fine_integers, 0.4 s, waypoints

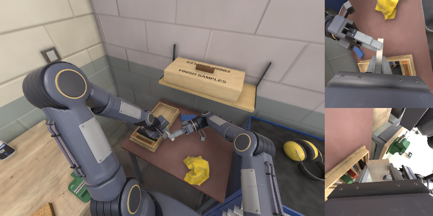R 443 198 136, -67 65 -34, -62 -25 74, 57. L 429 232 168, 47 -24 -85, -77 37 -52, 16. Base. Camera 45 41 777, 62 34 -70, 48 -88 0
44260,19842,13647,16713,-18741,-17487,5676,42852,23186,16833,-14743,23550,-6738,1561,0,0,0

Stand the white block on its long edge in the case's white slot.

44248,19842,13735,16709,-18718,-17535,7776,42850,23229,16752,-14754,23550,-6727,49,1,5,0
